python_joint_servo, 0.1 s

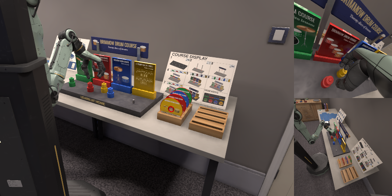R joints 9 -3 139 -30 -108 34, 438 -140 130, 1 -1 -100, 51 -86 1, 45, tips 20 24 149, 31 88 150, 8 88 150, -13 49 79. Torso joints 619. Base. Camera -652 -425 485, 91 -4 -41, -2 -100 4
arm.servo_j([0.153, -0.051, 2.434, -0.516, -1.884, 0.592])
arm.gripper.move(0.045)
arm.move_thumb(0.020, 0.024, 0.149)
arm.move_index(0.031, 0.088, 0.150)
arm.move_middle(0.008, 0.088, 0.150)
arm.move_ring(-0.013, 0.049, 0.079)
torso.move(0.619)
base.move(0.000, 0.000, 0.000)

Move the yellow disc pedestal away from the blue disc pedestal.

arm.servo_j([0.274, -0.040, 2.420, -0.452, -1.843, 0.515])
arm.move_thumb(0.019, 0.024, 0.149)
